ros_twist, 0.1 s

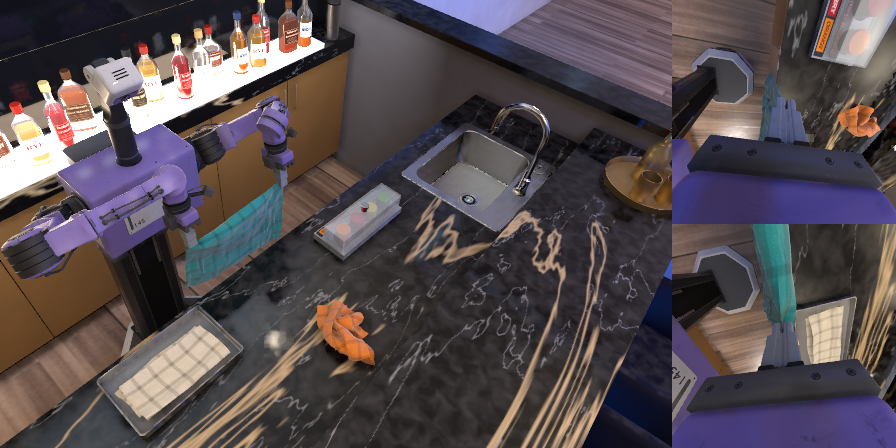R 318 -16 230, 17 0 -99, 99 -1 17, 2. L 320 337 230, 18 0 -98, 98 0 18, 2. Base. Camera 1121 -455 1261, -40 55 -73, 75 65 8

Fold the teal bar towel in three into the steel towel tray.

right_twist: {linear: {x: 0.000, y: 0.000, z: 0.000}, angular: {x: 0.00, y: 0.00, z: 0.00}}
right_gripper: {position: 0.001}
left_twist: {linear: {x: 0.000, y: 0.000, z: 0.000}, angular: {x: 0.00, y: 0.00, z: 0.00}}
left_gripper: {position: 0.000}
cmd_vel: {linear: {x: 0.000, y: 0.000}, angular: {z: 0.00}}
